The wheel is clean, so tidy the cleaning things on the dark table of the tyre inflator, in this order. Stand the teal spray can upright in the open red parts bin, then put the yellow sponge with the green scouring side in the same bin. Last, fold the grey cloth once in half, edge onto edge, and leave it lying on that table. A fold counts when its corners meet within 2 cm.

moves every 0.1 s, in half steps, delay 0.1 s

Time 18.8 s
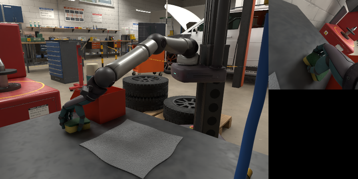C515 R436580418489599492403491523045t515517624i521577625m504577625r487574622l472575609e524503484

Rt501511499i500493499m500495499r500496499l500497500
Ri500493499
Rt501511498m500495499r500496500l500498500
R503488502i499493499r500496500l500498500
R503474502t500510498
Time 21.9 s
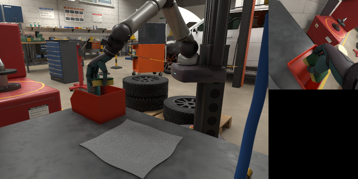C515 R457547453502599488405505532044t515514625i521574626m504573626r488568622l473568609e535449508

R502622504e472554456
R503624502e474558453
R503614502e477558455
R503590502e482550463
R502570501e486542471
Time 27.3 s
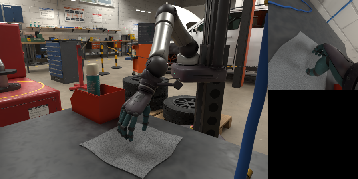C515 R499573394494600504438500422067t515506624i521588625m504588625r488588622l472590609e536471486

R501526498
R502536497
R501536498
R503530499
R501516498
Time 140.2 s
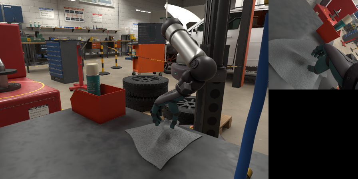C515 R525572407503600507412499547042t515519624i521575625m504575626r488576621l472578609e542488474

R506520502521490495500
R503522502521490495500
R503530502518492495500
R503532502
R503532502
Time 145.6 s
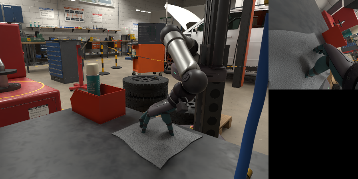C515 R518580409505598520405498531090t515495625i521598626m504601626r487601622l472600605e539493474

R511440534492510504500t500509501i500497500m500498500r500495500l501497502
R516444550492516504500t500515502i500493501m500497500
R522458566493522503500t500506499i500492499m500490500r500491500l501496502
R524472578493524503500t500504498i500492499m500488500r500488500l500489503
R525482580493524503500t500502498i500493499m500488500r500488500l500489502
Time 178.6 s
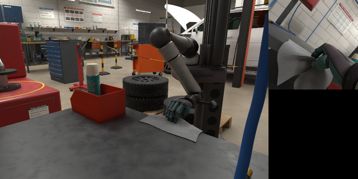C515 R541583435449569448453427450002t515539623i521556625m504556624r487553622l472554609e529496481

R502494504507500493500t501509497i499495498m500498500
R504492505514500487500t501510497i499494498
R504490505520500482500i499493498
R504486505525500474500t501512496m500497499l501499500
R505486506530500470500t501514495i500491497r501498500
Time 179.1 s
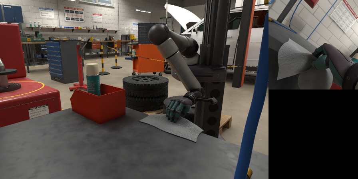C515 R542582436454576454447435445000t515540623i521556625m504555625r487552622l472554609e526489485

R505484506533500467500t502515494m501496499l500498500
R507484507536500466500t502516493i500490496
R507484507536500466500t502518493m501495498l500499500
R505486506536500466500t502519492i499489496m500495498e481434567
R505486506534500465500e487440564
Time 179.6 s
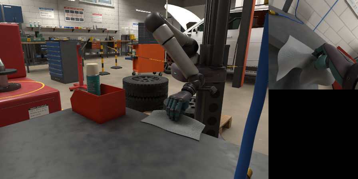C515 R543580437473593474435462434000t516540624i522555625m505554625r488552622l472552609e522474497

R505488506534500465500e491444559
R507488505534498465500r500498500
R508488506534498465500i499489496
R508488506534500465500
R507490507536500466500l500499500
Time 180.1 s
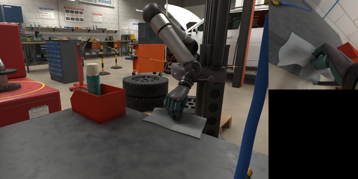C515 R545579439496600497430495428000t516540624i521555625m504554625r487551623l472552609e521464507

R508490506536500466500
R508490506534500465500
R508490506534500465500
R509492508534500465500
R510494510533498467500
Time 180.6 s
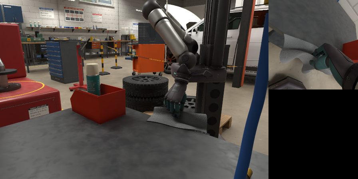C515 R547577441520596521433528432000t516540624i522555625m504554625r487551623l472551609e519463511

R514494512530498470500
R524492521522498479500
R533488533515500486500
R543486544508500491500
R545486548
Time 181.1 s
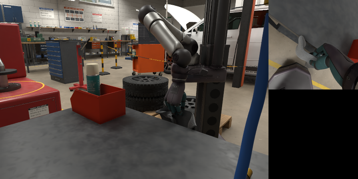C515 R551575446535587536440550438000t516540624i522555625m504554625r487551623l472551609e516466513

R539488542502500497500
R531490533
R520494521501500498500
hold
hold
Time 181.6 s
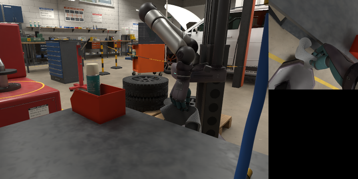C515 R558573452537585537441552439000t516540624i522555625m504554625r487551622l472551609e517464515

hold
hold
hold
hold
hold
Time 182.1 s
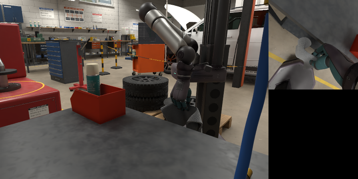C515 R558573453537585538441553439000t516540624i522555625m504554625r487551622l472551609e517464515

hold
hold
hold
hold
hold
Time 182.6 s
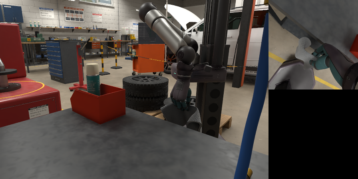C515 R558573453537585538441553439000t516540624i522555625m504554625r487551622l472551609e517464515

hold
hold
hold
hold
hold
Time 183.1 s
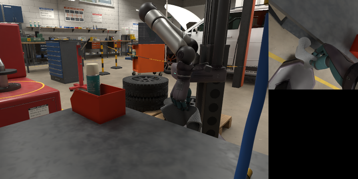C515 R558573453537585538441553439000t516540624i522555625m504554625r487551622l472551609e517464515

hold
hold
hold
hold
hold
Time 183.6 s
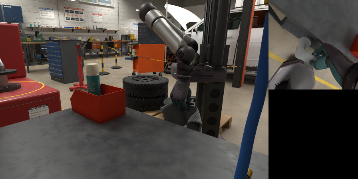C515 R558573453537585538441553439000t516540624i522555625m504554625r487551622l472551609e517464515

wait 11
R502498501501500503500
R502498501502498508500
R503498499504496515500
R504496501506494523500
R507496500507490532500
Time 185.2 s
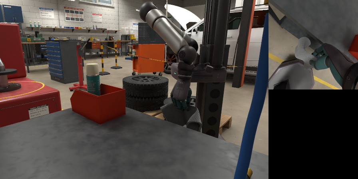C515 R558573453532586539439550439000t516540624i522555625m504554625r487551622l472551609e519462512

R507496500507488539500
R510496500509488543500
R510496500510488546500
R510496500510488546500
R508496498509486547500
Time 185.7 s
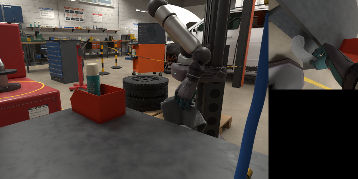C515 R558573453505589546432537437000t516540624i522555625m504554625r487551622l472551609e532458500

R508496498509486547500
R508498498510486548500
R510498500510488546500
R509498501510488546500
R507498500508488542500
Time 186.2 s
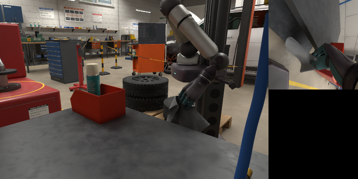C515 R558572453473582551429519432000t516540624i522555625m504554625r487551622l472551609e545460487

R507500500507490536500
R504500501505492528500
R503500502504494519500
hold
hold
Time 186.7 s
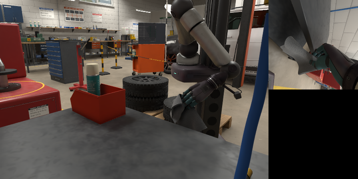C515 R559572453453572552431507428000t516540624i522555625m504554625r487551622l472551609e554464480

hold
hold
hold
hold
hold
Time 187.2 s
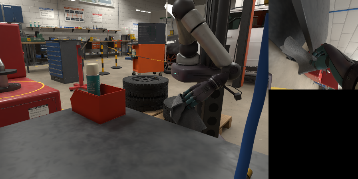C515 R559572453452571552431506428000t516540624i522555625m504554625r487551622l472551609e554464480

R499500502
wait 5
R503494492500502500500
R506488480498504499500
R512478462497506498500
R516470448496506495500
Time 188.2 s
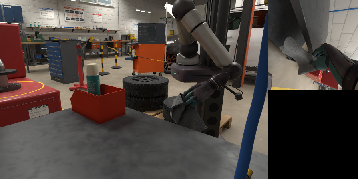C515 R559571450454571553430506429000t516540624i522555625m504554625r487551622l472551609e554464480

R520464436495506494500
R519462430495508494500
R514462427493508495500
R505462426493510495500
R490468427496510492500
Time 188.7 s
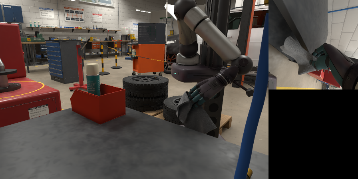C515 R562564436459575552426507433000t516540624i522555625m504554625r487551622l472551609e556464479

R475476431497512491500
R458486437498512489500
R447492444500512490500
R439496448500512490500
R435498450501512491500
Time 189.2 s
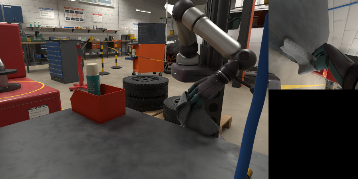C515 R555561423469578555421511439000t516540624i522555625m504554625r487551622l472551609e553468478

R434500452501512491500
R434500452501512491500
R433500456501512488500
R431502462501514488500
R433502471499518487500
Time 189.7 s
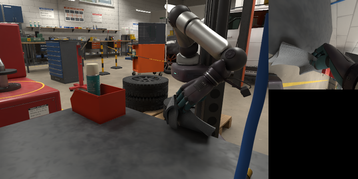C515 R542561414480579558417518447000t516540624i522555625m504554625r487551622l472551609e548475476

R436504480497524486500
R439504490497532483500
R438506498495538482500
R438506506494542481500
R439508511494544481500
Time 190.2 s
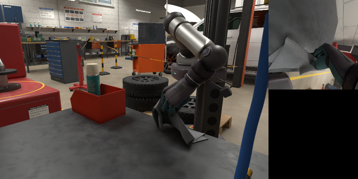C515 R530563411502581558410527465000t516540624i522555625m504554625r487551623l472551609e542482476

R441508515495546479500
R446510519495544479500
R450508519495540482500
R458508519496536485500
R468504514496528488500
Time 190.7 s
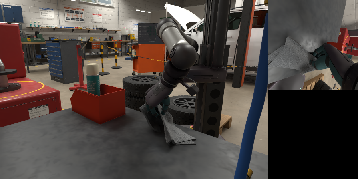C515 R520565414529581551408538491000t516540624i522555625m504554625r487551623l472551609e535487478

R478504511497518491500
R488500506499510494500
hold
hold
hold
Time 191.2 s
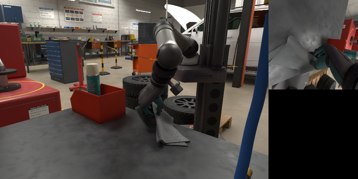C515 R518565415536580547409542498000t516540624i522555625m504554625r487551623l472551609e533489479

hold
hold
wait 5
R501498506497504501500
R500498510496508499500
R501496520494516498500
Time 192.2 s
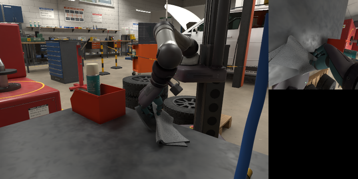C515 R518566415537580547409542499000t516540624i522555625m504554625r487551623l472551609e532489480

R500496529489522498500
R500494539485532497500
R499494548483538496500
R500494553482542495500
R502494557482544495500
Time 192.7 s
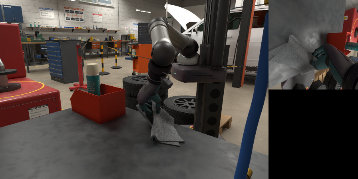C515 R517565421546583532411544512000t516540624i522555625m504554625r487551623l472551609e524482490

R505494559482546495500
R507494561481546496500e464450580
R512496560478544500500e471446580
R517498560477544501500e480442581
R521498561475542505500
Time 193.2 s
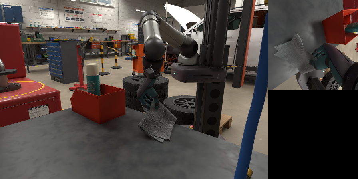C515 R519565431553585505419549532000t516540624i522555625m504554625r487551623l472551609e517471506

R524500563474542506500
R529500564475542507500
R532502563475542507500
R534502563475542507500
R534502563475542507500
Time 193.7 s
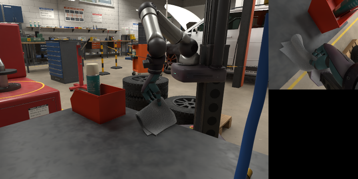C515 R524565442546585475428553546000t516540624i522555625m504554625r487551623l472551609e517459521

R532506559475542507500
R527510553474540506500m500495498
R521522546473534508500
R516532543470530508500t501520492
R513538538470526508500
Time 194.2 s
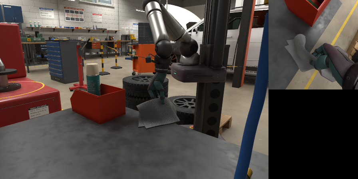C515 R528567451531580449439558554000t516540624i522555625m504554625r487551623l472551609e524449528

R510536531471522507500i499488495r500498499
R507528522477516506500
R507520515485512504500e529486472
R506510509492506502500e519492479
R504504505
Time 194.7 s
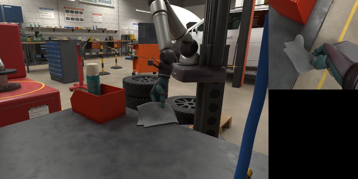C515 R529573456520572433443564551000t516540624i522556626m504554625r487551622l472551609e530445523

hold
hold
hold
hold
hold
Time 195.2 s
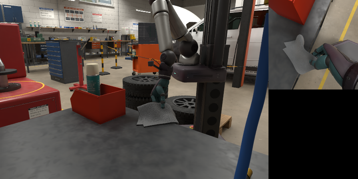C515 R529574456520571432443564551000t516540624i522556626m504554625r487551622l472551609e531445523

hold
hold
hold
hold
hold
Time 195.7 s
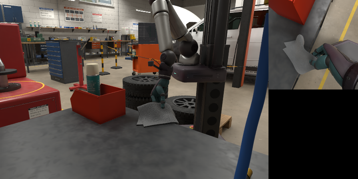C515 R529574456520571432443564551000t516540624i522556626m504554625r487551622l472551609e531445523

hold
hold
hold
hold
R504498501501498503500
